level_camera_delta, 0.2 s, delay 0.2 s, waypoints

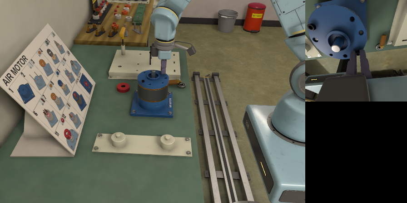R 47 461 843, 0 100 2, -2 -2 100, 8. Base. Camera 574, 1 58 81, 100 -2 0

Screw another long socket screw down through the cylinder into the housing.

R494502502499611503492 B500499500
